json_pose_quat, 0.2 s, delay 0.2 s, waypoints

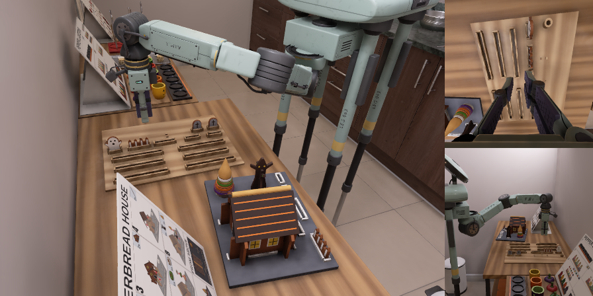R 732 -172 154, -1 1 -100, -45 -90 0, 21. Base. Camera 1081 579 618, -53 -61 -59, -77 64 3
{"arm": {"position": [0.732, -0.172, 0.154], "rotation": [0.002, -0.974, 0.229, 0.004], "gripper": 0.021}, "base": [0.000, 0.000, 0.000]}

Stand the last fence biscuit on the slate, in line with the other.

{"arm": {"position": [0.741, -0.212, 0.123], "rotation": [0.001, -0.975, 0.221, 0.001]}, "base": [0.000, 0.000, -0.001]}
